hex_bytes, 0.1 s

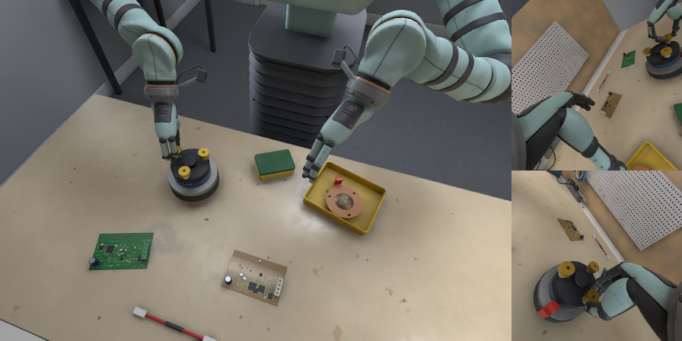R -170 492 396, 1 100 2, -3 2 -100, 17, tips 10 25 104, 17 55 105, 3 54 105. L 132 400 310, 0 100 -1, 63 1 77, 81, tips 13 16 100, 18 -95 101, 3 -95 102. Base. Camera 1353, 1 82 57, 100 -2 0

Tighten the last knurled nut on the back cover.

8008008007F97FDAA0F8A800800800800800800800800800800800800800800800008800800800800800800800800800800800800
